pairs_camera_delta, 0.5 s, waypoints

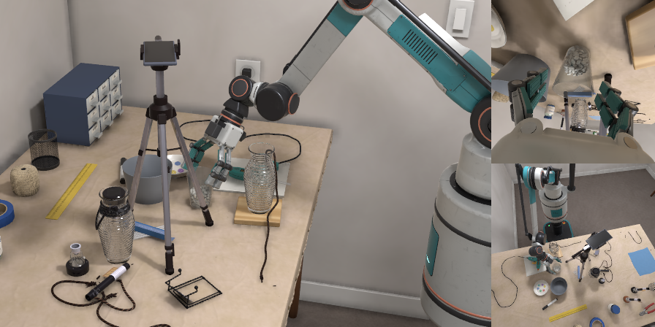R -119 30 1926, -47 88 6, 61 38 -69, 100. Camera 1017, 3 -88 -47

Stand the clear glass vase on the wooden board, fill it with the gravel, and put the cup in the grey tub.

position x=-6 y=+12 z=+1 rotation rx=+0.1 ry=+0.0 rz=+0.0
